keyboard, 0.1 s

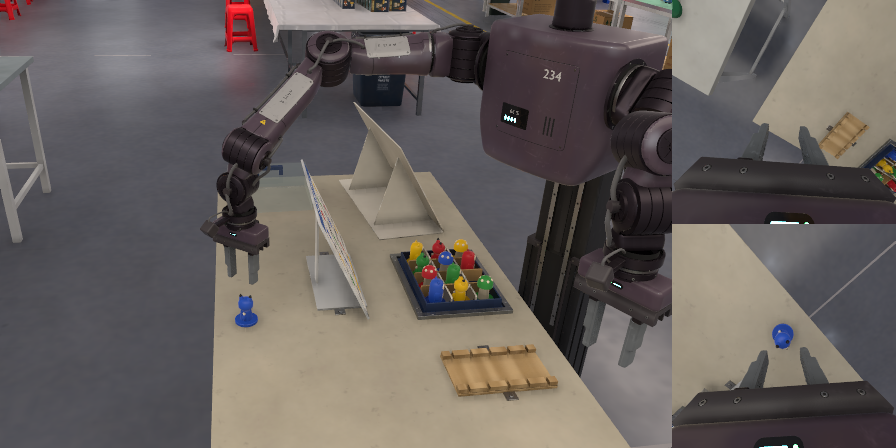R -179 719 1156, 0 100 0, -87 0 49, 45. L 379 528 687, 0 100 0, -60 1 80, 43. Base. Camera 840, 1 46 89, 100 -3 0

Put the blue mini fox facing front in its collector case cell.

R> z11
